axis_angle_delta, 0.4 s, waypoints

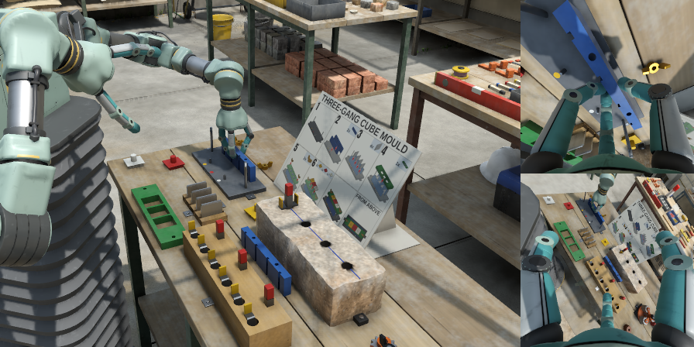R 358 -68 467, 19 79 -58, 97 -23 2, 142, tips 0 -82 147, 71 41 147, -71 41 147. L 393 487 63, 3 4 -100, 76 65 5, 14, tips 0 26 146, 7 -6 147, -7 -6 147. Base. Camera 833 -959 831, -21 85 -49, 97 24 0

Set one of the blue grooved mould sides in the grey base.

right position: 0.0 0.0 0.0; rotation: 0.76 -0.64 -0.06 0.1
left position: 0.0 -0.8 3.6; rotation: -0.18 -0.76 -0.62 0.8; gripper: 4.7; thumb: 0.0 1.0 0.0; index: 1.8 -0.9 0.0; middle: -1.9 -0.9 -0.1
base: 0.0 0.0 0.0
